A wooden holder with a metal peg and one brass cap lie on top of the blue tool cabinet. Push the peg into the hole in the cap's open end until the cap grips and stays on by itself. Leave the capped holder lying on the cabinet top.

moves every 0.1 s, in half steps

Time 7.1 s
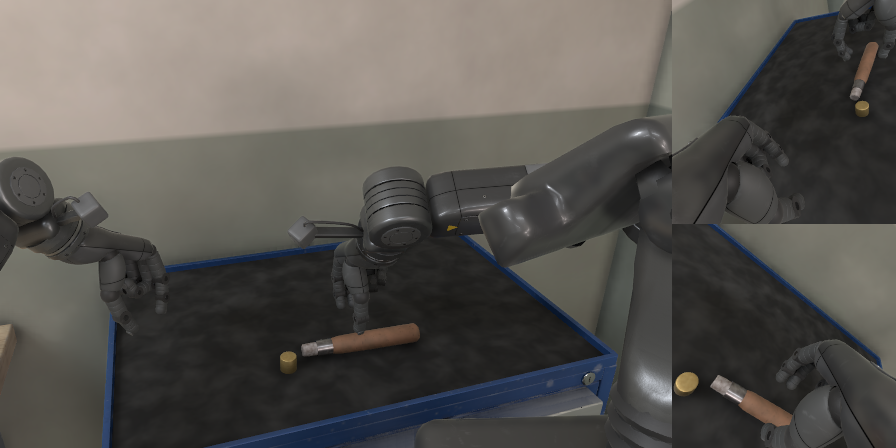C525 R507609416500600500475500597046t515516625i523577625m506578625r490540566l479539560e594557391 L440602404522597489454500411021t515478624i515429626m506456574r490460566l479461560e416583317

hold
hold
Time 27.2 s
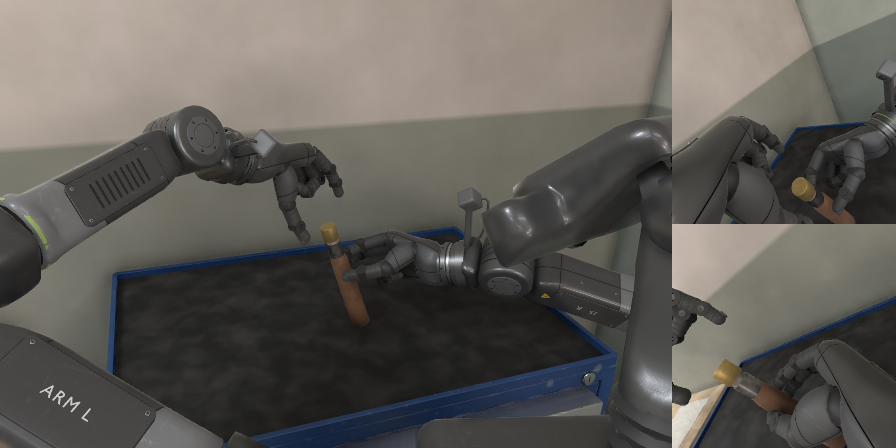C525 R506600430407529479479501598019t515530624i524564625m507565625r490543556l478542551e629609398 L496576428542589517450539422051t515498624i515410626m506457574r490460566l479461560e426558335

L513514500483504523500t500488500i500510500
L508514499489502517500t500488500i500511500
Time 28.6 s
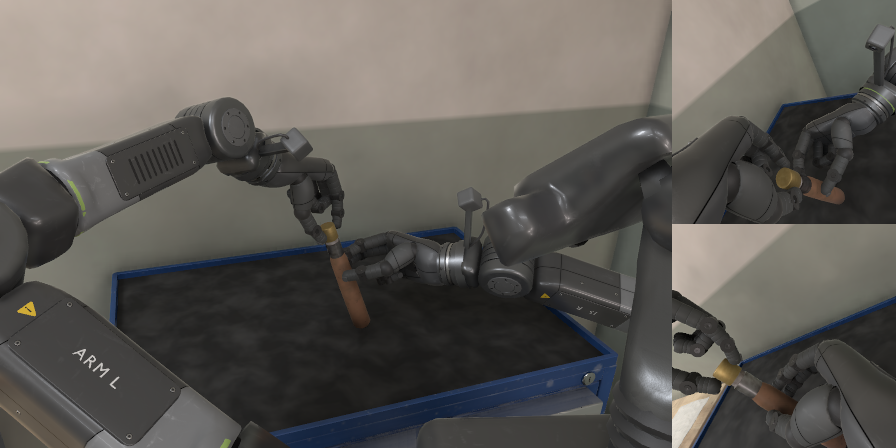C525 R506600430407529479479501598019t516530624i524564625m507564625r490543556l478542551e629609398 L498583428530595508444524420011t515471624i515434625m506456574r490460566l478461560e431552339

Lt500496500
Lt500496500
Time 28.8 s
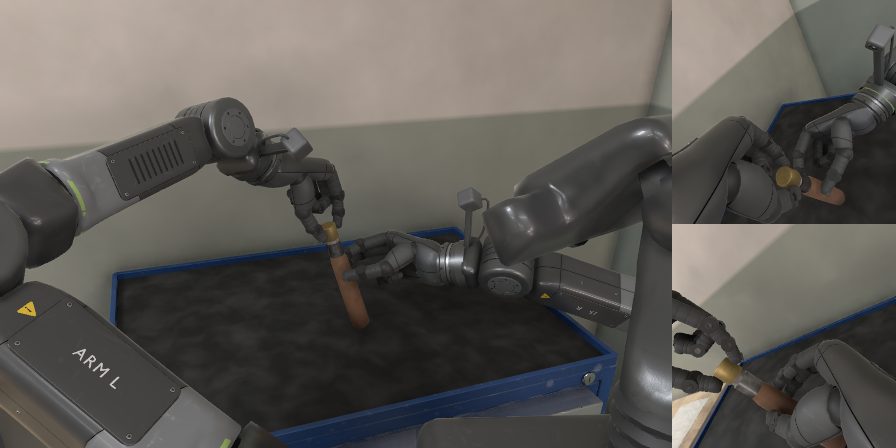C525 R506600430407529479479501598019t516530624i524564625m507564625r490543556l478542551e629609398 L498583428530595508444524420009t515468624i515432625m506456575r490460566l478461560e431552339

Lt500496500
Lt500498499i500503499l501500499
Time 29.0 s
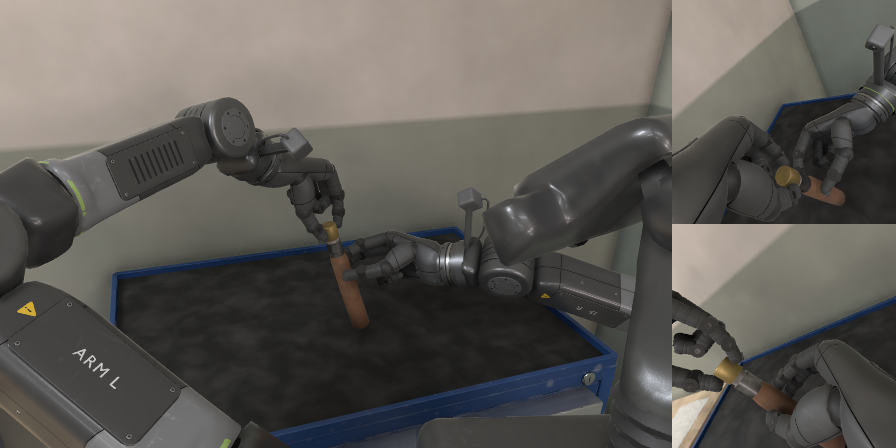C525 R506600430407529480479501598019t516530624i524564625m507564625r490543556l478542551e629609398 L498583428530595508444524420008t515467625i515432626m506456575r490460566l478461560e431552339

Lt500495498i501508498m500500497r500500498l501500498
Lt500497499i500506499r500500497l501500497
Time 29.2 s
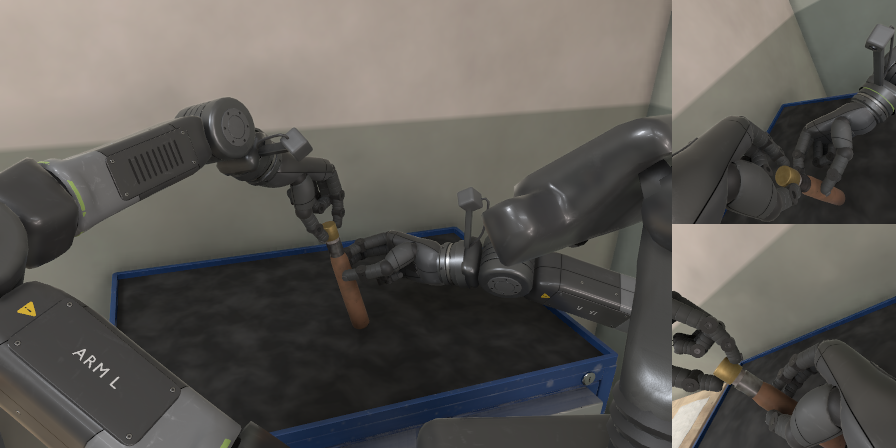C525 R506600430407529480479501598019t516530624i524564625m507564625r490543556l478542551e629609398 L498583428530595508444524420008t515467624i515433625m506456574r490460566l479461559e431552339

Lt500496499m500500497
L501496498m500500497r500500497l500500497
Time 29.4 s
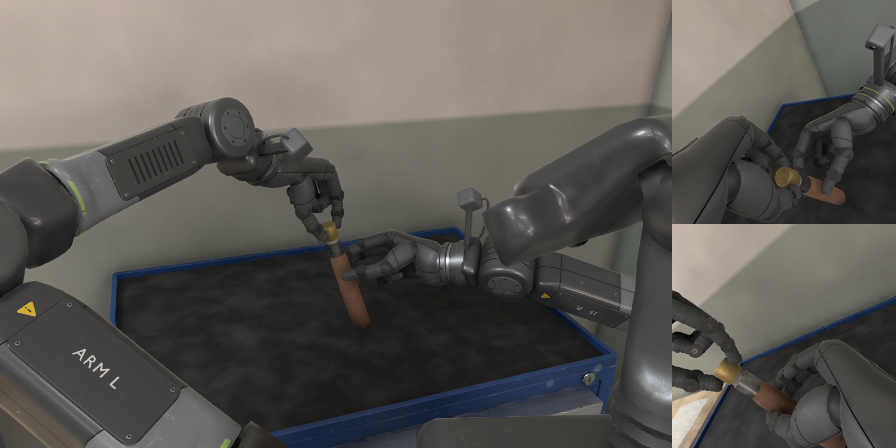C525 R506600430407529479479501598019t516530624i524564625m507564625r490543556l478542551e629609398 L498583428530595508444524420008t515467624i515434625m506456571r490460564l479461557e431552339

L501494498t501494498m500500497r500500497
Li501505499m500500497r500500497l500499498
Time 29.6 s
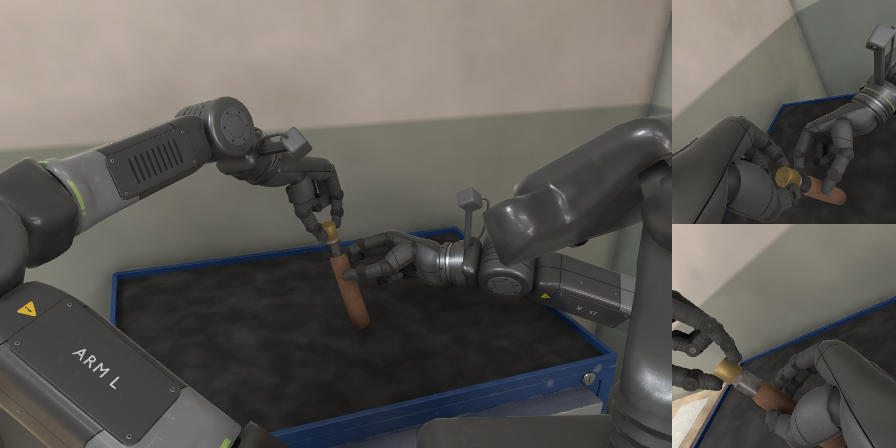C525 R506600430407529479479501598019t517530624i524564625m506564625r490543556l478542551e629609398 L498582428530595508444524420007t515467624i515434625m506456569r490460562l479461555e431552339

Rt501526490 Lm500500497l500499498
Lt500494499i501506499m500500497r500499498
Ll500499498
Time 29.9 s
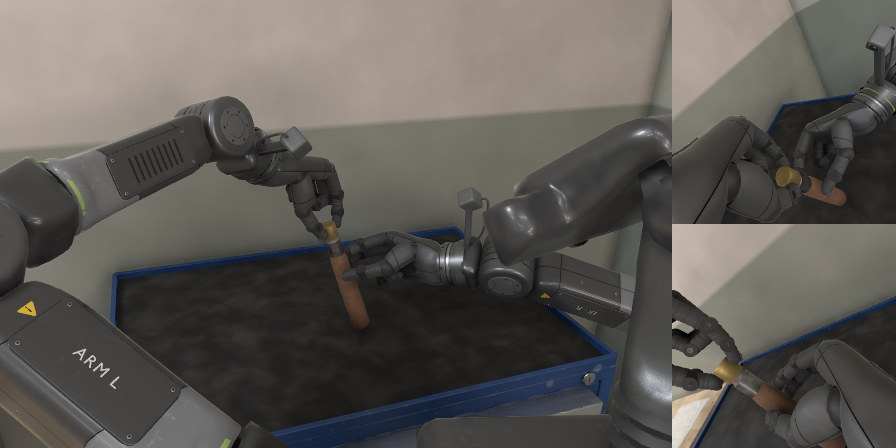C525 R506600430407529479479501598019t516530624i524564625m506564625r490543556l478542551e629609398 L498582428530595508444524420007t515467624i515434625m506456567r490459560l479460554e431552339

Lm500500498r500499498
Lt500497499i500503499m500500499r500500499
Lt500500499i500500499m500500501r500501501l500501501
Lt500501500i500499500
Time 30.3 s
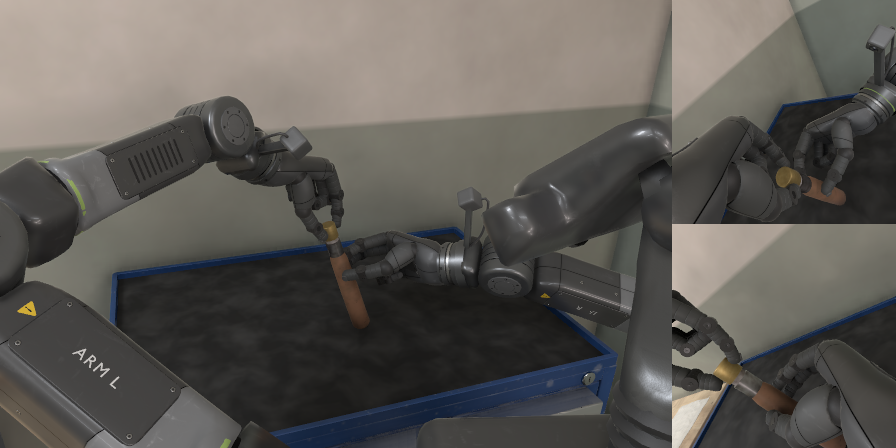C525 R506600430407529479479501598019t516530624i524564625m506564625r490543556l478542551e629609398 L498582428530595508444524420008t515468624i515434625m506456566r491459559l478459553e431552339

Lt500501500i500498500
Lt500502500i500497500
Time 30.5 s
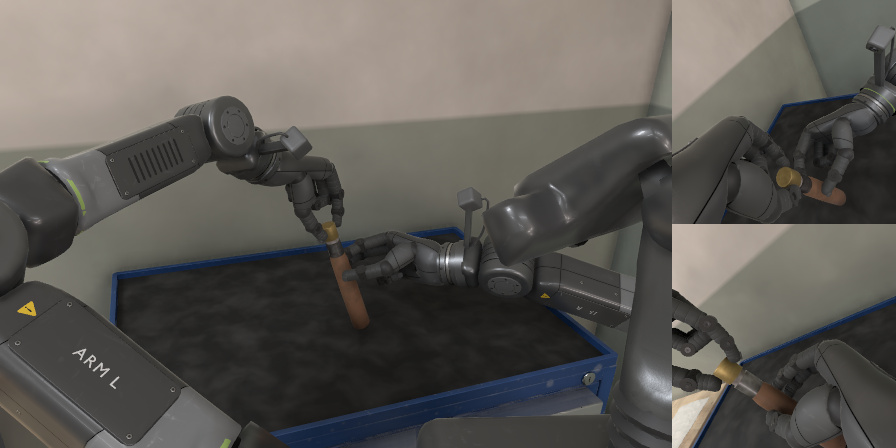C525 R506600430407529479479501598019t516530624i524564625m506564625r490543556l478542551e629609398 L498582428530595508444524420010t515469624i515432625m506456567r491460560l478460554e431552339

Lt500503500i500497500
Li500498500
